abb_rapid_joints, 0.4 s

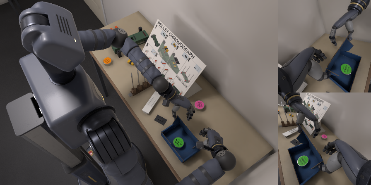R joints 0 38 6 97 77 -77 -30, 441 -309 141, -18 32 -93, 82 57 4, 47, tips 13 15 124, 21 77 125, 4 77 125, -12 78 121, -28 79 109. L joints 61 10 -97 92 33 -42 74, 441 -171 141, -18 -33 -93, -83 55 -4, 47, tips 13 -15 124, 21 -76 125, 4 -77 125, -13 -77 122, -28 -80 109. Torso joints 886. Base. Camera 57 -456 1146, 24 45 -86, 84 -54 -4
T_ROB_R: MoveAbsJ [0.1,38.2,5.8,97.1,76.9,-76.9,-29.6], vmax, fine, tool0;
T_ROB_R: g_MoveTo 47.2;
T_ROB_R: Set_thumb [13.2,14.7,124.2];
T_ROB_R: Set_index [21.0,76.6,125.5];
T_ROB_R: Set_middle [4.0,77.2,125.2];
T_ROB_R: Set_ring [-12.3,77.8,121.4];
T_ROB_R: Set_little [-27.7,79.2,109.4];
T_ROB_L: MoveAbsJ [61.5,10.1,-97.0,91.7,33.3,-42.5,73.7], vmax, fine, tool0;
T_ROB_L: g_MoveTo 46.8;
T_ROB_L: Set_thumb [12.5,-14.9,124.1];
T_ROB_L: Set_index [20.9,-76.4,125.2];
T_ROB_L: Set_middle [3.6,-76.9,125.0];
T_ROB_L: Set_ring [-12.8,-77.5,121.5];
T_ROB_L: Set_little [-27.8,-79.5,109.0];
Set_torso [886.0];
Set_base [0.0,0.0,0.0];

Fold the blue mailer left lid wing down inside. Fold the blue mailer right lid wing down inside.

T_ROB_R: MoveAbsJ [-7.3,36.7,9.0,99.0,79.6,-73.8,-39.2], vmax, fine, tool0;
T_ROB_R: g_MoveTo 43.0;
T_ROB_R: Set_thumb [17.6,19.1,124.2];
T_ROB_R: Set_index [21.0,76.7,125.4];
T_ROB_R: Set_middle [4.0,78.1,125.1];
T_ROB_R: Set_little [-27.3,78.7,109.4];
T_ROB_L: MoveAbsJ [56.8,10.7,-98.3,94.1,22.7,-41.8,74.6], vmax, fine, tool0;
T_ROB_L: g_MoveTo 44.0;
T_ROB_L: Set_thumb [17.6,-17.4,124.1];
T_ROB_L: Set_index [20.9,-76.5,125.2];
T_ROB_L: Set_middle [3.6,-77.2,125.1];
T_ROB_L: Set_ring [-12.7,-78.0,121.3];
T_ROB_L: Set_little [-27.8,-79.4,108.9];
